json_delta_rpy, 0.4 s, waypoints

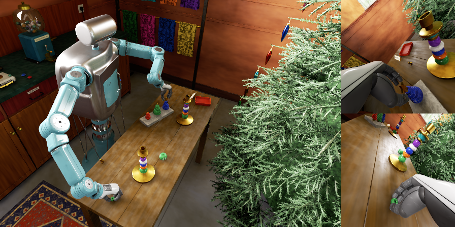R 376 -605 14, 0 0 -100, 76 65 -1, 11, tips 16 32 124, 24 59 125, 6 59 124. L 467 130 127, 0 0 -100, -52 -86 0, 35, tips 15 -21 124, 24 -72 126, 6 -72 125. Base. Camera 704 -1074 1010, -12 76 -64, 98 21 6

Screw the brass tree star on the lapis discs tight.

{"right": {"position": {"x": -0.1, "y": 0.1, "z": -0.8}, "rotation": {"roll": 0.3, "pitch": -0.2, "yaw": 0.6}, "grip": 0.00, "thumb": {"thumb_x": 1.2, "thumb_y": 8.0, "thumb_z": -2.1}, "index": {"index_x": -1.0, "index_y": -4.0, "index_z": -0.7}, "middle": {"middle_x": 0.0, "middle_y": -2.2, "middle_z": -1.0}}, "left": {"position": {"x": -1.3, "y": -1.3, "z": 1.2}, "rotation": {"roll": 0.3, "pitch": -0.3, "yaw": 27.0}, "grip": 0.36, "thumb": {"thumb_x": 0.6, "thumb_y": -0.7, "thumb_z": -0.8}, "index": {"index_x": 0.0, "index_y": -0.2, "index_z": 0.0}, "middle": {"middle_x": 0.0, "middle_y": 0.3, "middle_z": -0.4}}, "base": {"forward": 0.0, "left": 0.2, "turn_left": 0.0}}
